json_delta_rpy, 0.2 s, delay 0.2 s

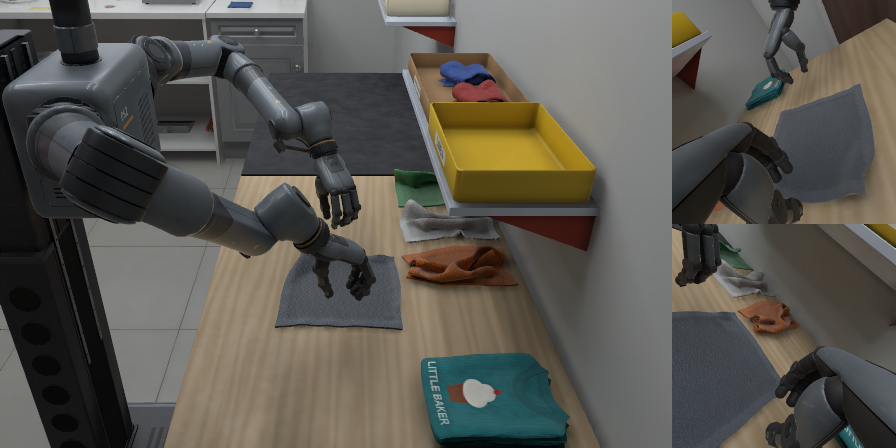R 501 -157 105, 0 0 -100, 93 35 0, 29, tips 17 24 124, 26 69 124, 6 69 125, -15 70 121. L 488 112 98, 2 -3 -100, -51 86 -4, 29, tips 17 -24 124, 26 -70 125, 6 -69 124, -15 -70 121. Base. Camera 477 -1061 782, 1 86 -51, 100 -1 0

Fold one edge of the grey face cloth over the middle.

{"right": {"position": {"x": -22.3, "y": 3.3, "z": -2.7}, "rotation": {"roll": 0.1, "pitch": -0.6, "yaw": 0.4}}, "left": {"position": {"x": -20.3, "y": -2.8, "z": -2.5}, "rotation": {"roll": 0.0, "pitch": -0.2, "yaw": 4.6}, "grip": 0.31}}
